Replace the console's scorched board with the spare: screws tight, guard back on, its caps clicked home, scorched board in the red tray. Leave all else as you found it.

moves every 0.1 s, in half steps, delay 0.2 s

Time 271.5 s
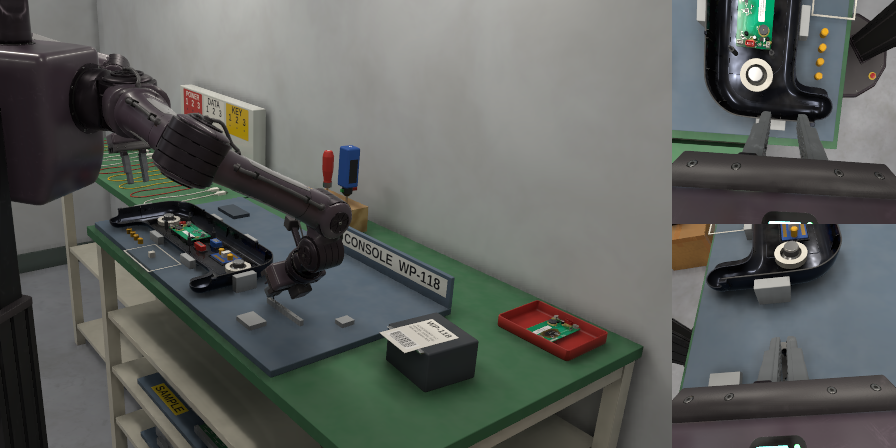C520 R476655575455567559579500561006e452564502 L379635688521594473421500439030e302543671

R497498497
hold
hold
hold
R497498500
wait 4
R499502499
R499506499
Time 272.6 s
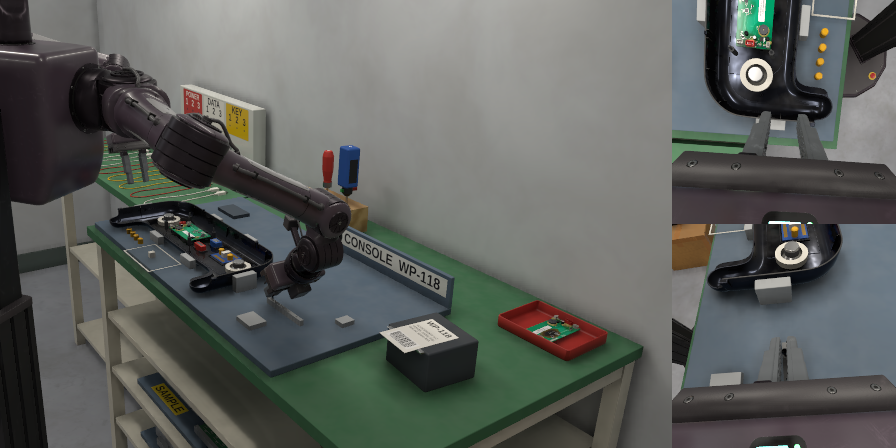C520 R475655575455567559579500561006e451564502 L379635688521594473421500439030e302543671

hold
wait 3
R499500499
hold
R500500497
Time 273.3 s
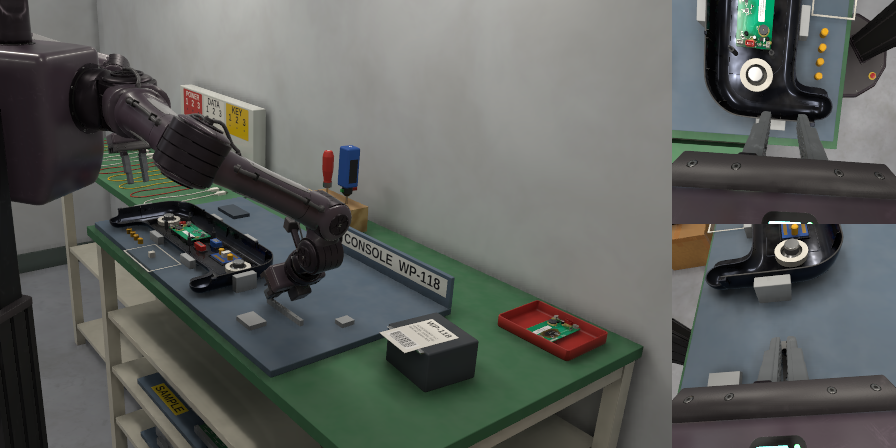C520 R476656575455567559579500561006e452564502 L379635688521594473421500439030e302543671

hold
hold
R500500497
R502502496
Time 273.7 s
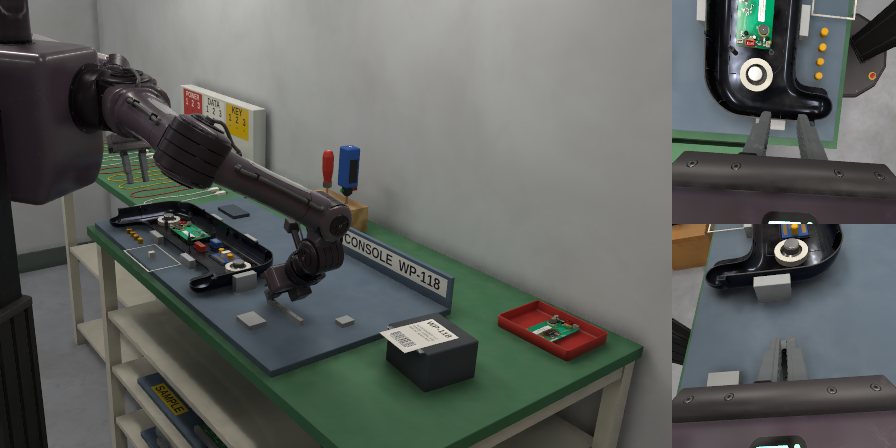C520 R476656575455567559579500561006e452565503 L379635688521594473421500439030e302543671

hold
R500500494
hold
hold
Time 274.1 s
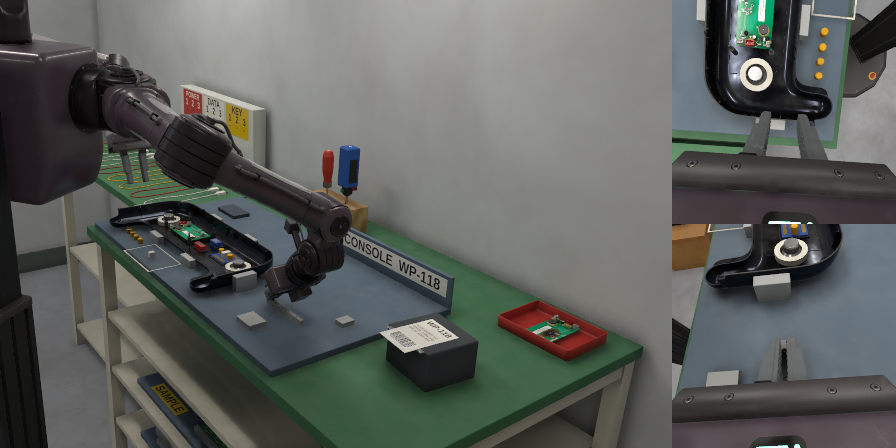C520 R476656575454566559579500561006e452565503 L379635688521594473421500439030e302543671

hold
R500500494499500499507
Re497510500
hold
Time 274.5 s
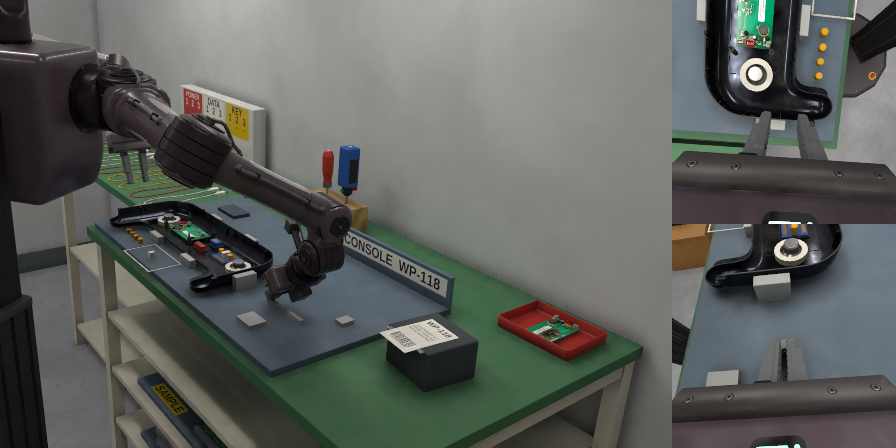C520 R476656575454566559579500561006e452565503 L379635688521594473421500439030e302543671

hold
R497496500
R497492500
R497486500
